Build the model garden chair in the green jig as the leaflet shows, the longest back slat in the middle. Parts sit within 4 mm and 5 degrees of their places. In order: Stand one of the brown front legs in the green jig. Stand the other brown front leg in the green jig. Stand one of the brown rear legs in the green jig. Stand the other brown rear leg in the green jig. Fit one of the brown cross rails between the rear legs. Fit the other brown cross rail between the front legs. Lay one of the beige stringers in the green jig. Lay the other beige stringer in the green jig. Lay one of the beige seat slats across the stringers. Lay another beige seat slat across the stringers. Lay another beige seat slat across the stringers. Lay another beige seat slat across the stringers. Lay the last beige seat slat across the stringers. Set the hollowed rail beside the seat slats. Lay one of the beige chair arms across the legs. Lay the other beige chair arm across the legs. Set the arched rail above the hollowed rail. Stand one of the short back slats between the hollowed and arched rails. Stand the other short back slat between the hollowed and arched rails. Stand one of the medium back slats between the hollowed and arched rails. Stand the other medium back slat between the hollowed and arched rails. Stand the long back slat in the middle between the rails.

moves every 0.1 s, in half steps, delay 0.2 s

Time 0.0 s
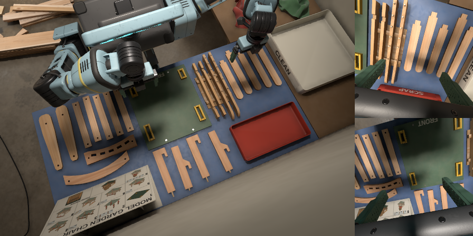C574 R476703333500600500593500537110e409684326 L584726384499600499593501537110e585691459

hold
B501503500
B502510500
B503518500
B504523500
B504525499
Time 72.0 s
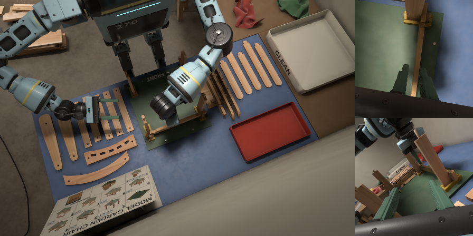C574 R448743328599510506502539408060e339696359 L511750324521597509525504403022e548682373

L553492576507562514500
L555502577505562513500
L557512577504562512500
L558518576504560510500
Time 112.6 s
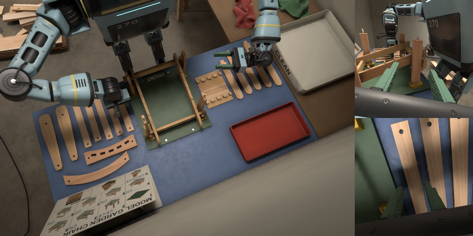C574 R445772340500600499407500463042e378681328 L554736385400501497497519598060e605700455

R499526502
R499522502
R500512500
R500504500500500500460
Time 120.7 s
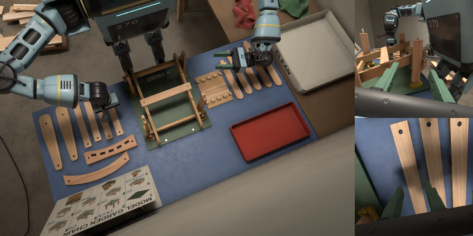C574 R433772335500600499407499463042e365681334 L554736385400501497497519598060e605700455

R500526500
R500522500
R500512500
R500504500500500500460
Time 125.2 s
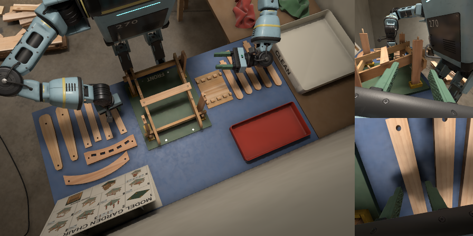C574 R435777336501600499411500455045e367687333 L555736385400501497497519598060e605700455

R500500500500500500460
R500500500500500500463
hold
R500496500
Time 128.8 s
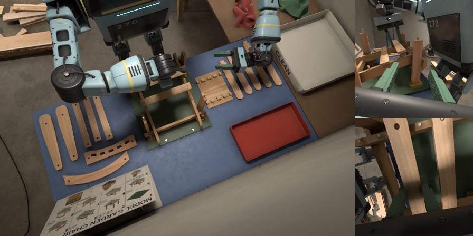C574 R493739362490596525536527411031e426673326 L554736385400501497497519598060e605700455

R497516503
R498516504
R498514504
hold
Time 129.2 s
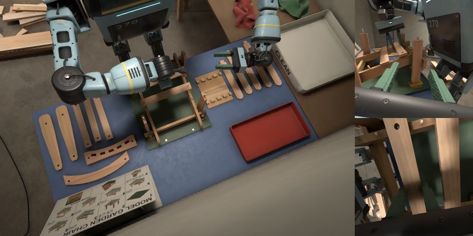C574 R493742363491596526536528411031e426675325 L554736385400501497497519598060e605700455

hold
R500502500
hold
R500502500500500500515
R500502500500500500511
hold
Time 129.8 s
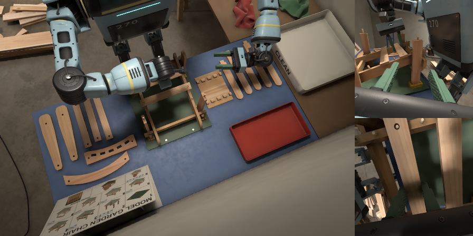C574 R492744363491596526536528411031e426676325 L554736385400501497497519598060e605700455

hold
R500496500
R502478494
R500458485500502500500
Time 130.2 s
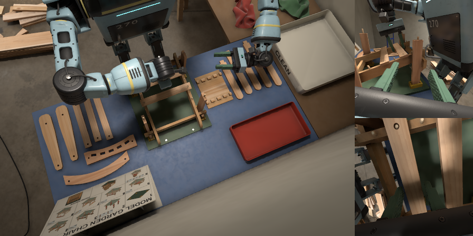C574 R492744363491596526536528411042e426676325 L554736385400501497497519598060e605700455

R482452475497508501500
R458458465496516500500
R427476457490534503500e408466492
R403496452486552503503
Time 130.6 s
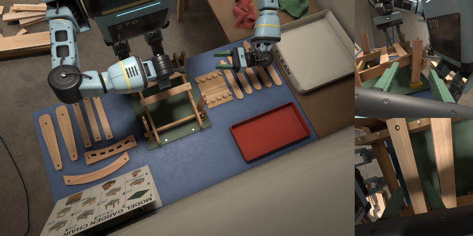C574 R491737360491596526533527410042e423672325 L555736385400501497497519598060e605700455

R395510450484562502500
R395518450486566503496
R397530451487566505500
R400542455489566506500e392512527
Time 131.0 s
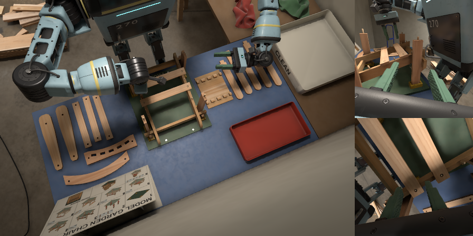C574 R472735350498598518499518402045e399667324 L554736385400501497497519598060e605700455

R405554459490566504500e398520532
R408562460490566504500e410530534
R411570464491566505500e418538536
R414572467491566505500e428536538
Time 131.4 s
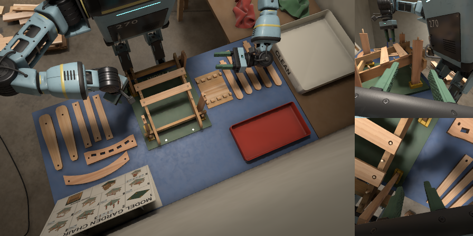C574 R449743341503600509450509414041e374670330 L555736385400501497497519598060e605700455

R418576468491562505500
R425574471491552505500
R444566479494534504500
R465552486497516503500
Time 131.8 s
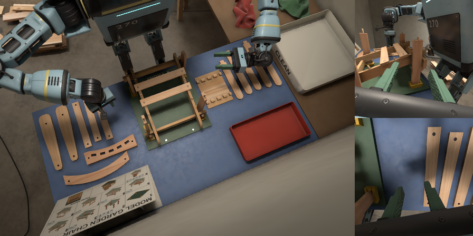C574 R430759333502600502415503448041e357678339 L554736385400501497497519598060e606700455

R483528493
hold
R500500500500500500500
hold
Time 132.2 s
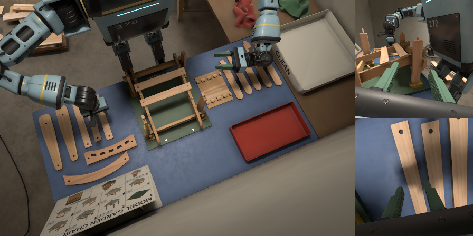C574 R421771330500600499407499463041e353683342 L554736385400501497497519598060e605700455

R502502501
R502512501
R502524501
R500528500
R500528500
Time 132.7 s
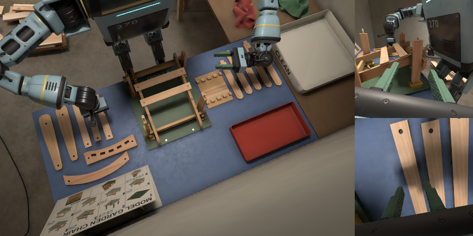C574 R421771330500600499407500463041e353684342 L554736385400501497497519598060e605700455

R500526500
R499522502
R500512500
R500504500500500500460
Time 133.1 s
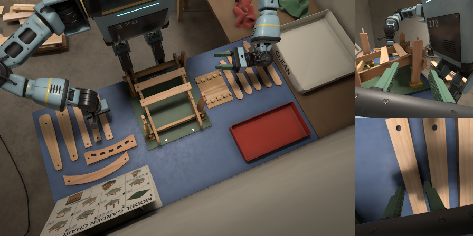C574 R421778330499600500407499463041e355686341 L554736385400501497497519598060e606700455

R500500500
hold
hold
R500496500
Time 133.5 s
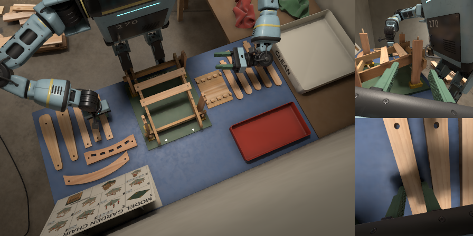C574 R421780331499600500407499463032e355687340 L554736385400501497497519598060e606700455

R500480500
R503460499
R510438502500494500500
R517422505502484501500
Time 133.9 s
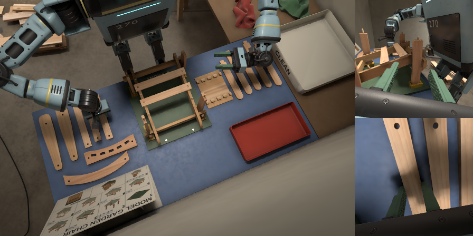C574 R421778331499600500407499463031e355686341 L554736385400501497497519598060e606700455

R529410508506470502500
R539408511508460501500e524458484
R543412516510454502500e535454478
R543420517508454501500e537462478
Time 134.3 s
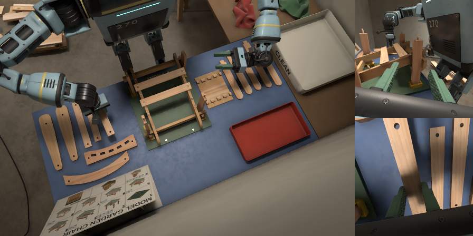C574 R424764331499600500411500455031e354681341 L554736385400501497497519598060e606700455

R536440517506464500500e531472482
R526458515506474500500e522476488
R514478508504486500500e511486494
hold
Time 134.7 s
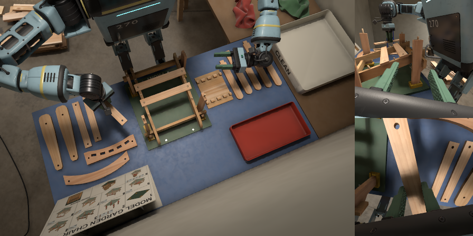C574 R434744335497600506432503426031e361673337 L555736385400501497497519598060e605700455

hold
hold
R516480509503488499500
R535458521505472498500
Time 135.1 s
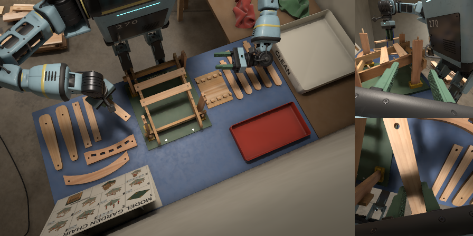C574 R436741336497600508437505422031e363671336 L554736385400501497497519598060e605700455

R555442535507458499500
R568432550512448498500
R577432560512444496500
R579438565513442495500e593462478
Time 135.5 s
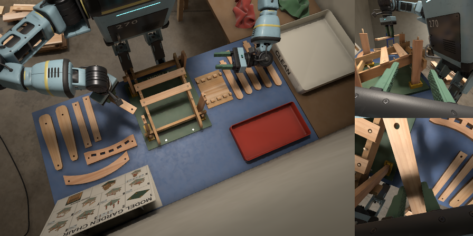C574 R443733340497599510453508412031e369667333 L554736385400501497497519598060e605700455

R581446570515442495500e601466481
R584454575516442493500e607476486
R585464578514446493500
R587476579514450493500
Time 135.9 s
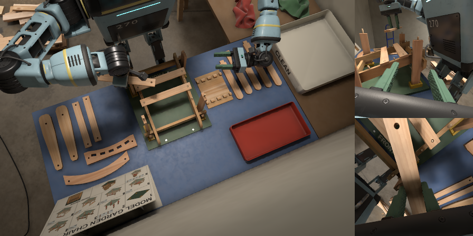C574 R459721352494598517490516402031e390659328 L554736385400501497497519598060e605700455

R584502574511464494500
R575530565509480495500
R549560544503492497500e566524503
R523578522
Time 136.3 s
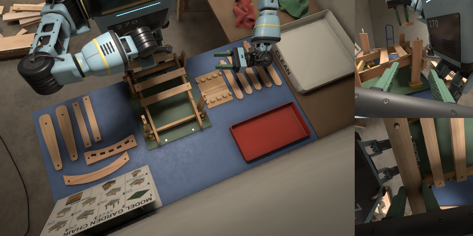C574 R480715371490597524532526409031e415658327 L555736385400501497497519598060e605700455

R506576511
R497560507
R497534503
hold
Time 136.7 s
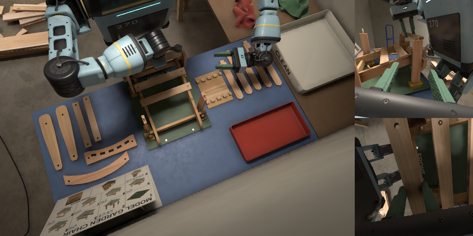C574 R487729378490596525536527411031e426665327 L554736385400501497497519598060e606700455

R500500500
hold
R500500500
R499506502502500501500
R498514504
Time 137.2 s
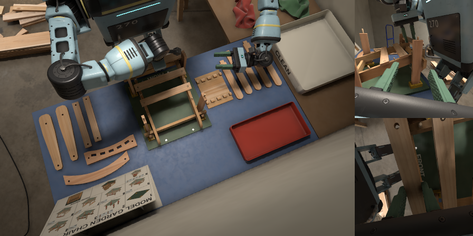C574 R487734378490596525536527411031e427667327 L554736385400501497497519598060e605700455

R498516504
R498514504
R498514504
R498514504
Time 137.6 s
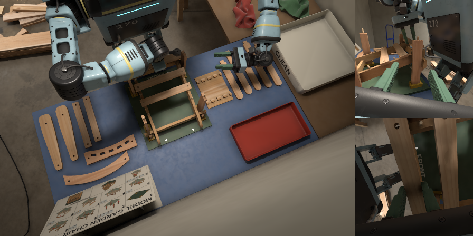C574 R487736379490596526536528411031e427669326 L555736385400501497497519598060e605700455

R498508504
hold
R500500500
hold
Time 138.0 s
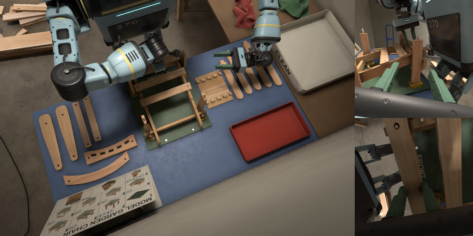C574 R486739380490596526536528411031e428670326 L554736385400501497497519598060e605700455

R500500500500500500515
R500500500500500500511
hold
hold
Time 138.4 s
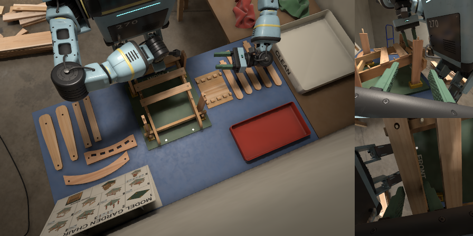C574 R486739380490596526536528411045e428670326 L554736385400501497497519598060e606700455

R501498498
R500480494
R502462486
R492452471499506502500
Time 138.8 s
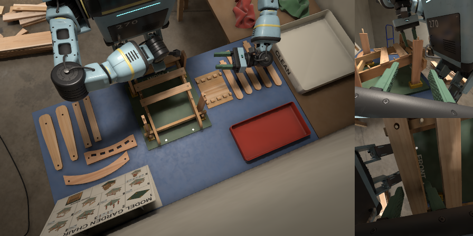C574 R486738379490596526536528411042e428670326 L554736385400501497497519598060e606700455

R479454452496512505500
R460464429492526510500e436462498
R442478414488542514500e421466498
R435492411484552513500e416478500
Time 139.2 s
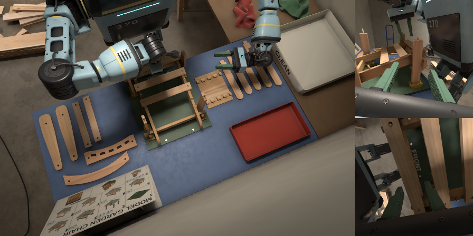C574 R483728371490596525529526408042e422665326 L555736385400501497497519598060e605700455

R432510414484554513500e421490502
R432528418482554512500
R431552431483554510500
R429562447482554508500
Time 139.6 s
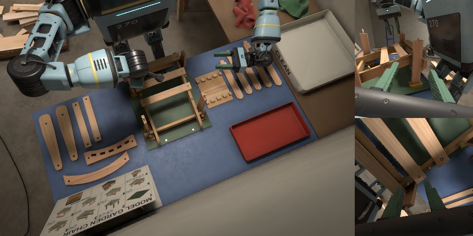C574 R468728352488598518488517402042e403660326 L554736385400501497497519598060e605700455

R422568459483554504500
R417566466484554502500
R413560469485554500500e415522523
R411556470486552498500
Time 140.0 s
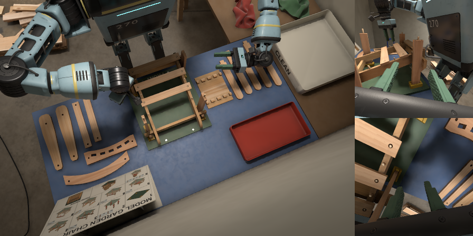C574 R451742341490599510448504414042e386664327 L555736385400501497497519598060e605700455

R408554471487552495500
R407552473490550494500
R407550473490548492500e397554566
R411552474492538493500
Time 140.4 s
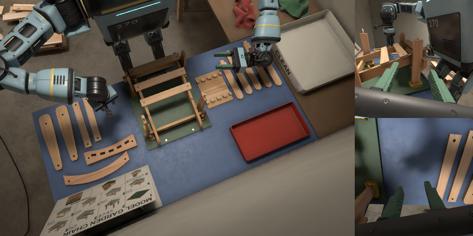C574 R431755334495600504419498442042e365671335 L555736385400501497497519598060e605700455

R417550477495526496500
R437542480496512498500e454532548
R457536489
R478520495
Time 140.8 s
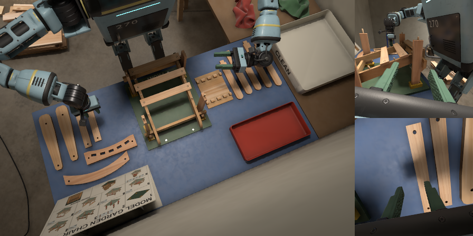C574 R414764330500600500407500463042e346681349 L554736385400501497497519598060e605700455

hold
hold
hold
hold
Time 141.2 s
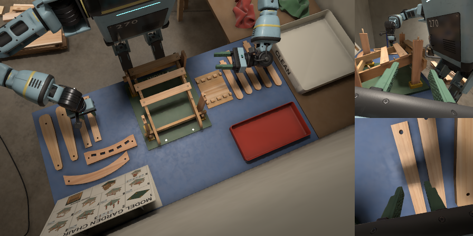C574 R408769328500600499407500465042e342684353 L554736385400501497497519598060e605700455

R503514499500502500500
R503528499
R500530500
R500528500
R500526500
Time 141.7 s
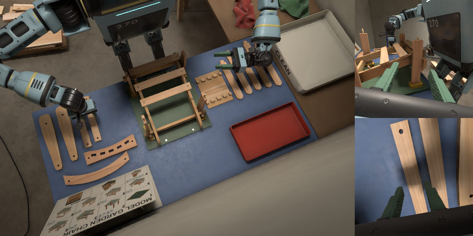C574 R409772328500600499406499465042e343685352 L554736385400501497497519598060e605700455

R500522500
R500512500
R500504500500500500460
R500500500500500500460
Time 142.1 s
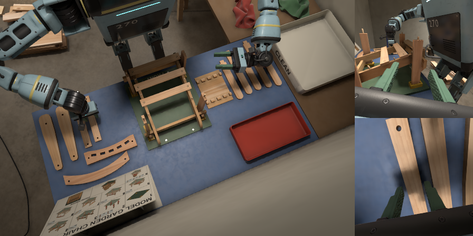C574 R409778328500600499406499465042e345686350 L554736385400501497497519598060e605700455

R500500500501500498464
hold
R500496500
R500478500
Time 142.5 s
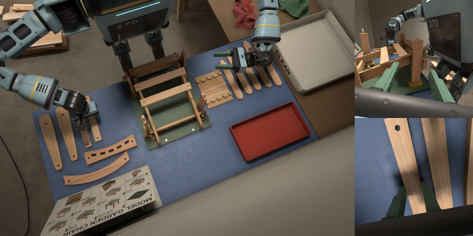C574 R408778328500600500406500465031e345687350 L555736385400501497497519598060e605700455

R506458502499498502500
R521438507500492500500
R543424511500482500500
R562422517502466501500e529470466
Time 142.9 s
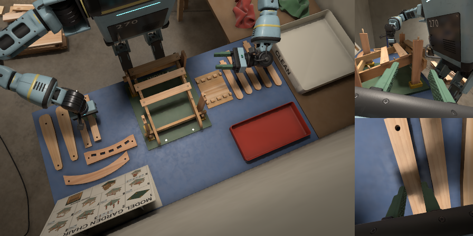C574 R409774328500600499406500465031e343686352 L554736385400501497497519598060e605700455

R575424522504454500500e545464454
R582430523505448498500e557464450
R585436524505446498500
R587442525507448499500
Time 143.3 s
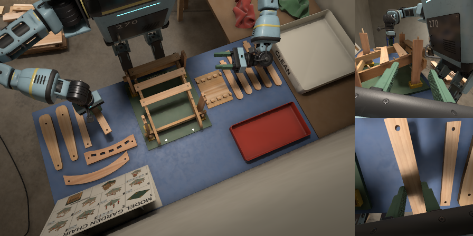C574 R422757332501600501417501444031e349680346 L554736385400501497497519598060e606700455

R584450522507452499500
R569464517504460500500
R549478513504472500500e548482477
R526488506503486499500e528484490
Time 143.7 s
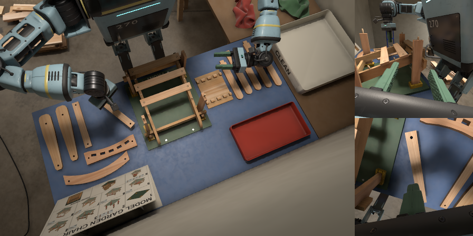C574 R441744337501600505446505416000e365672334 L554736385400501497497519598060e605700455

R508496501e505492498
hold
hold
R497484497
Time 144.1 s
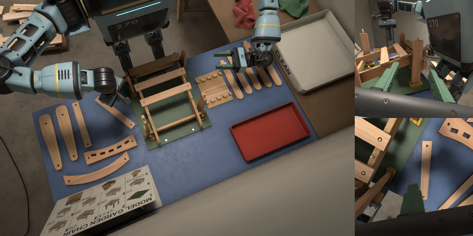C574 R448740338500600507458506410000e373669331 L555736385400501497497519598060e605700455

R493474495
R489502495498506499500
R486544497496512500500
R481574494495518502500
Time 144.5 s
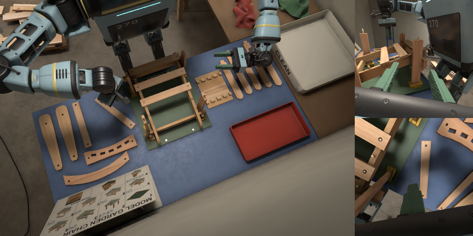C574 R447737338500600507457506410000e371668332 L555736385400501497497519598060e605700455

R476586495493522501540
R466592494492524499540e477540508
R458590496492520499540e471538512
R467574497496512500532e482534508
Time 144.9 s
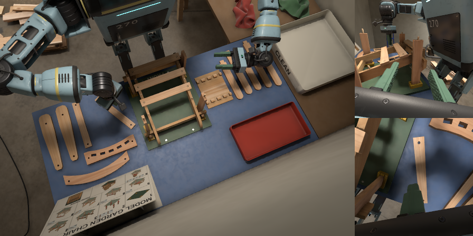C574 R443752337500600503446502416000e369675332 L555736385400501497497519598060e605700455

R484554498e497526501
R494528498
R500508500
hold
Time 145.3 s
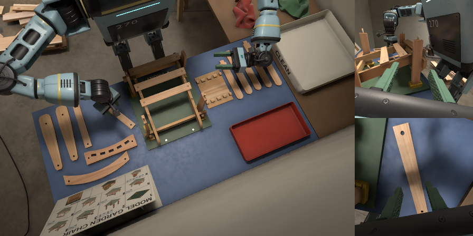C574 R436768336500600500438500422045e366683333 L554736385400501497497519598060e605700455

R500500500
R500502500
R500512500
R500524500
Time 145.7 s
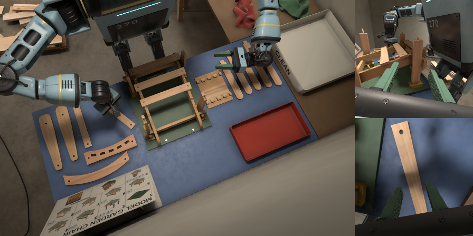C574 R436769336500600500438499422045e366683333 L554736385400501497497519598060e605700455

R501530498
R500528500501500498500
R500526500
R500522500
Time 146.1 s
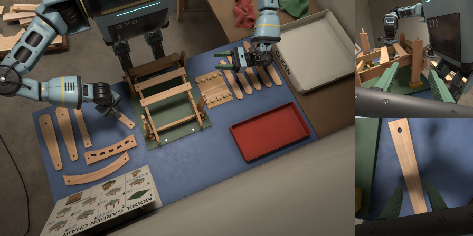C574 R436774336500600500438499421045e367686333 L554736385400501497497519598060e605700455

R500512500
R500504500
hold
R500500500500500500460
